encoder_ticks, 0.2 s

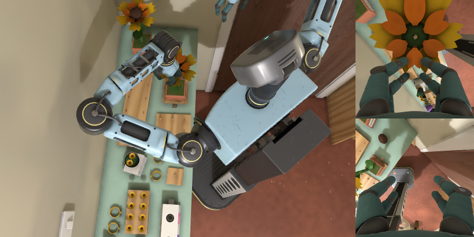R joints 126 64 -106 118 -69 97 -36, 397 -246 353, 1 0 -100, -1 -100 0, 74, tips 19 -45 131, 19 45 131, -19 45 131, -19 -45 131. L joints 112 39 -101 124 105 -84 100, 359 94 280, 2 1 -100, -95 -31 -2, 24, tips 19 19 131, 19 -20 131, -19 -19 131, -19 18 131. Torso joints 759. Base. Camera -39 364 1284, 23 -19 -95, -63 -78 0
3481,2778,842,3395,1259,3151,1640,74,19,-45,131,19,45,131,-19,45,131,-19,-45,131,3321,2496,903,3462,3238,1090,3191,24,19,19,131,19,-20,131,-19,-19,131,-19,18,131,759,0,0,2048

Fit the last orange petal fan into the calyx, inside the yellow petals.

3481,2777,842,3394,1259,3150,1640,75,19,-46,131,19,46,131,-19,46,131,-19,-46,131,3320,2488,896,3468,3223,1091,3202,9,19,17,130,19,-18,130,-19,-19,131,-19,19,131,759,0,0,2048
